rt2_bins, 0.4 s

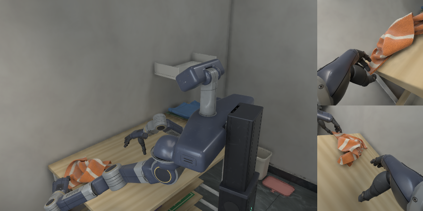R 471 -60 953, 17 2 -98, 97 15 18, 96, tips 15 -13 123, 21 106 124, 4 106 125, -12 107 121, -28 104 102. L 689 241 808, 46 -48 -74, -51 53 -67, 30, tips 16 -29 125, 21 -89 125, 4 -60 126, -13 -56 122, -28 -59 109. Base. Camera -340 880 1735, 52 -76 -39, -83 -56 -3

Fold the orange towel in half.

0 128 128 128 128 128 128 0 128 128 128 128 128 128 128 128 128 128 128 128 128 128 128 130 126 131 128 128 128 206 128 123 128 128 128 128 128 134 128 128 133 127 128 134 128 128 128 128
